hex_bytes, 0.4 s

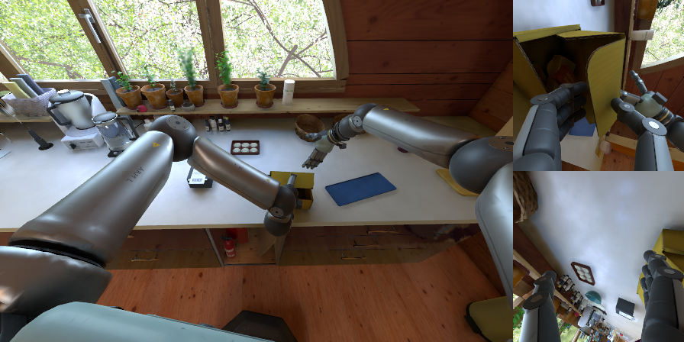R 239 505 635, -35 82 46, -7 47 -88, 126, tips 0 -75 145, 23 74 147, 0 74 147, -23 74 147. L 134 517 442, 33 36 87, 18 -93 32, 36, tips 0 28 145, 23 -26 147, 0 -26 147, -23 -26 147. Base. Head 9 45. Camera 665, 0 71 71, 100 0 0

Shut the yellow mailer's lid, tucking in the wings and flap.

5148B1A867ED7F07DB000800800800800800800800800800800800800800800800800800800B90800800800800800800800800800800800800800800800800800
